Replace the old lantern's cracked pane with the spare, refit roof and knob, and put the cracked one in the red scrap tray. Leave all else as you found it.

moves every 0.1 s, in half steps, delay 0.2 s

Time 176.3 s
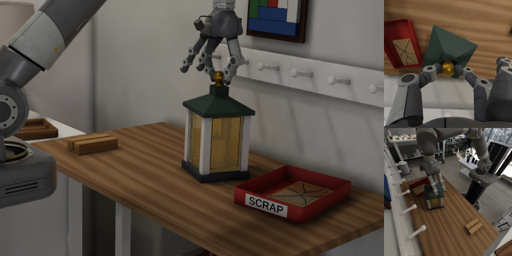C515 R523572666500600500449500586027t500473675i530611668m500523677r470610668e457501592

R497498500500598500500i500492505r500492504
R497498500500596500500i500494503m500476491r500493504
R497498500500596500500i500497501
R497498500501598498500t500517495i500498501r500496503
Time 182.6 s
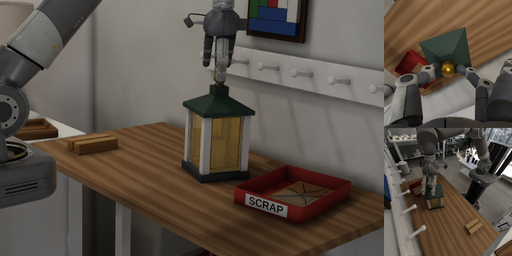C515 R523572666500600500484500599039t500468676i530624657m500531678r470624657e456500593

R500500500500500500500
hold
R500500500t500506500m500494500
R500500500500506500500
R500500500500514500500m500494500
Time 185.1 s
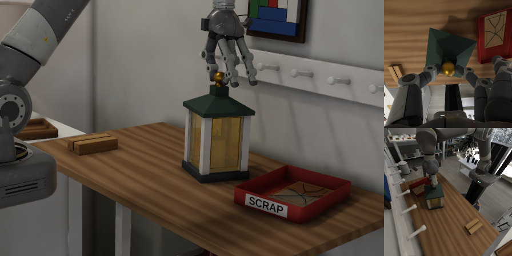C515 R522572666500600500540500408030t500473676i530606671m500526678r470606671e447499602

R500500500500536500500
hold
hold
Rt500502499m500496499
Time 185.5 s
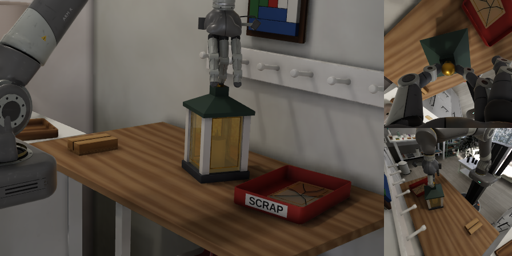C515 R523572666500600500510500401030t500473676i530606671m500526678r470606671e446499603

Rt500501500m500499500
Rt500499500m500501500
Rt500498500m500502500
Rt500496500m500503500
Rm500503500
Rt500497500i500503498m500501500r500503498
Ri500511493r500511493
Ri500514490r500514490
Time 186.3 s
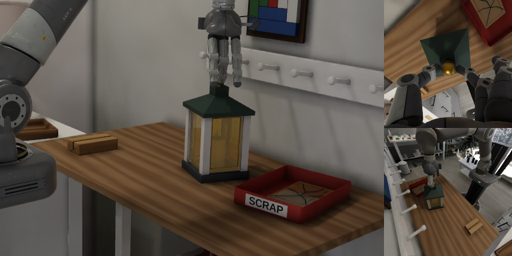C515 R522572666500600500511500401037t500470676i530606670m500530678r470606671e446499603

Ri500513491r500513490
Ri500509493r500509493
Ri500505496
Rr500503498
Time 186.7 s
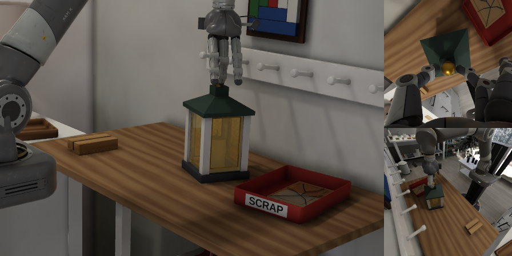C515 R523572666500600500511500401038t500468676i530622659m500530678r470622659e446499603

hold
Ri500501499
hold
Rr500502498
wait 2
R500500500500506500500t500506500m500494500r500502498
R500500500500512500500
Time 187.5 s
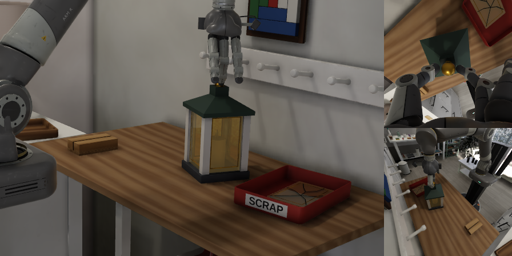C515 R523572666500600500510500400038t500468676i530624657m500529678r470623659e446499603

R500500500500516500500t500502500m500499500
R500500500500520500500t500505498i500498502m500491497r500501499
R500500500500534500500t500510496i500493506m500483493r500497502
R500500500500552500500t500513495i500493506m500478491r500493506
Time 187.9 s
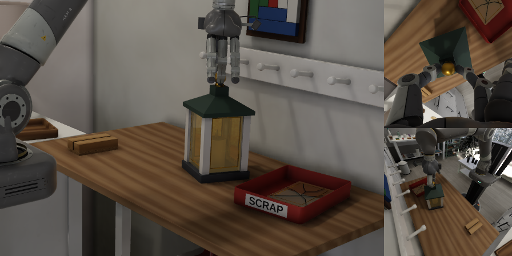C515 R523572666500600500498500400031t500472676i530624657m500526678r470622660e446499604

R499500502500566500500t500515495i500492506m500476491r500492506
R500498500500574500500t500516494i500492506m500472489r500494504
R498498499500570500500t500517493i500492506m500471488r500495503
R499498502500558500500i500492505r500493504
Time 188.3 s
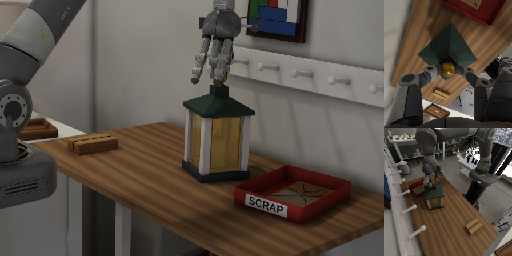C515 R523572666500600500452500412027t500474675i530615665m500525677r470612668e444500606

R499498502498538499500t500517494i500492505m500472489r500492505
R499498502500522500500i500492505r500492505
R499498502500510500500i500492505r500494503
R498498499500504500500
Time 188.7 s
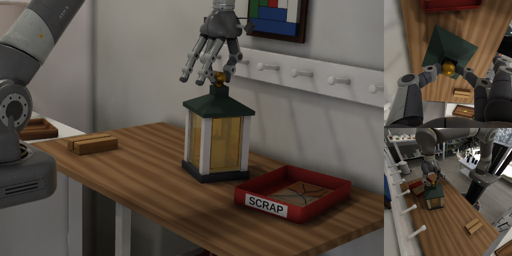C515 R523572666500600500426500432027t500474675i530604672m500524677r470602673e443500608

hold
Rm500473489r500496501
R499498502
Rt500516494r500496502
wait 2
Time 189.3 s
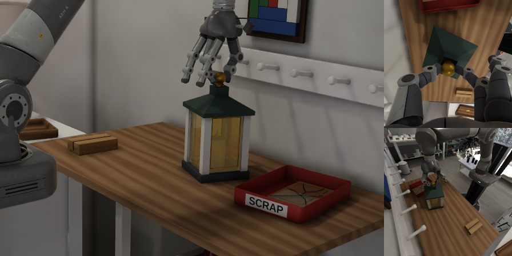C515 R523572666500600500426500433027t500474675i530599675m500524677r470596676e443500608

R499498502500538500500
R499498502500568500500e492500504
R499498502501554498500
R500498500500528500500
R500498500500512500500
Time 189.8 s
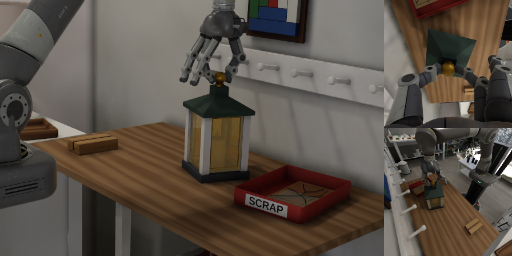C515 R523572666500600500408500460027t500474675i530599675m500524677r470595676e442500609

R500498500500506500500
hold
Rt500518494
hold
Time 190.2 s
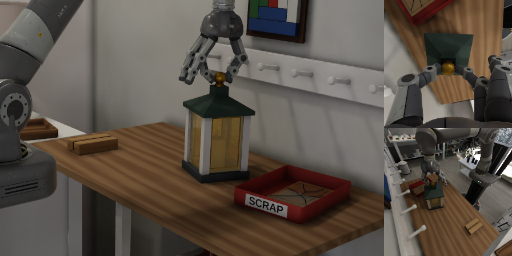C515 R523572666500600499407500465028t500474675i530599675m500524677r470595677e442501609

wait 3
R498496499
hold
hold
Rt500509497m500486495
Rt500501500m500499500
Rt500499500m500501500
Rt500498500m500502500
Rt500497500m500503500
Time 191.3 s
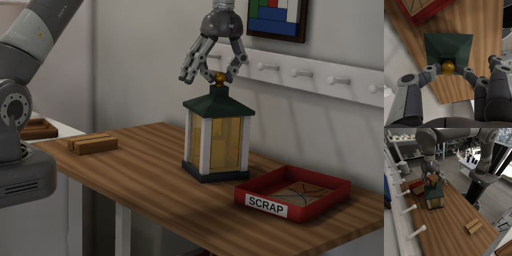C515 R522572666500600499406500465031t500472676i530599675m500526678r470595677e442500609

Rt500492500i500507496m500508500r500509496
Rt500483500i500514491m500516500r500517491
Rt500479500i500519487m500521500r500522486
Ri500517488r500519487
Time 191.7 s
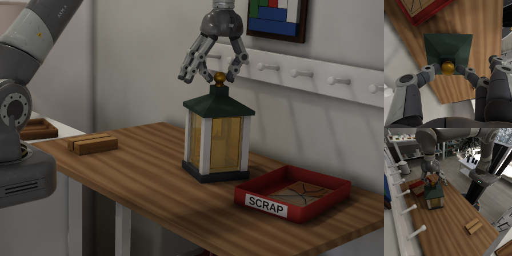C515 R522572666500600500406500465054t500461676i530609669m500538678r470607671e442500609

Ri500512491r500513490
Rr500507494
Ri500503497r500504496
R500490500m500501500
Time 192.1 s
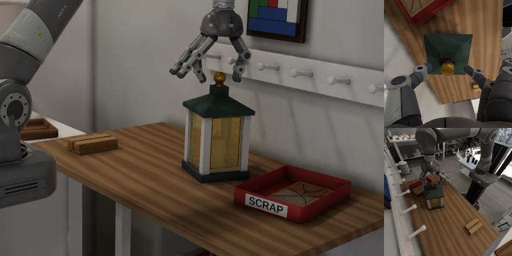C515 R522572666500600499406500466078t500449676i530623658m500550678r470622659e442500609

R500474500i500502498
R497452498502498497500i500504496
R490436490505492494500
R481436482509484489500
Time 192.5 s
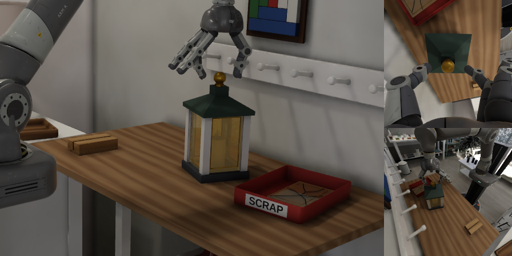C515 R522566666501600500406501465079t500448676i530622660m500550678r470624657e441499608

R473454476511476486500i500503497
R470470474512472484500
R468476473512472481500
R469476471510472480500
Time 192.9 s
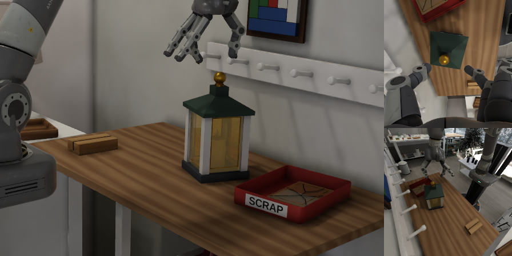C515 R516555661512599511416516448079t500448676i530621660m500550678r470624657e430489596

R469476471509472479500i500503497
R471478472509474479500
R470480474509474479500
R471480475506476479500i500503497
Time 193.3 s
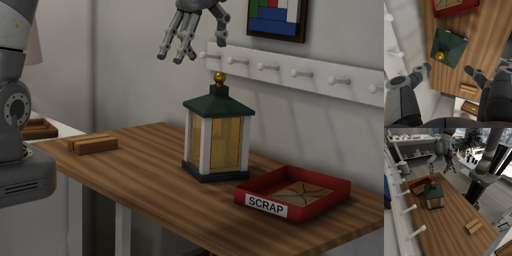C515 R510550655525594522433534434079t500448676i530620661m500550678r470624657e418480579

R474482477505480481500
R481486482504486485500i500503497
R487490487503490490500i500503497
R492496494501494493500i500506494
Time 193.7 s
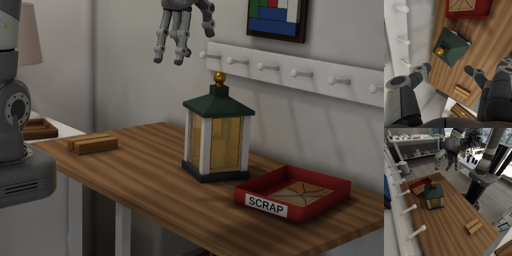C515 R505546651533589530447544427079t500448676i530618662m500550678r470624657e410478564

R497498498500496497500
hold
hold
hold
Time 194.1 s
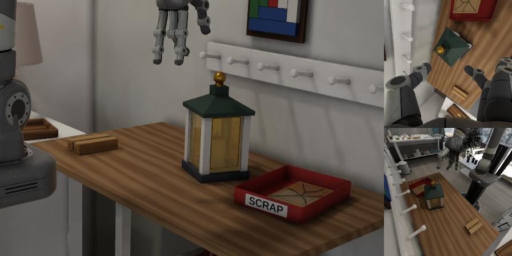C515 R504546650535588531452546425079t500448676i530619662m500550678r470624657e408477561

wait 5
R500502500
hold
hold
hold
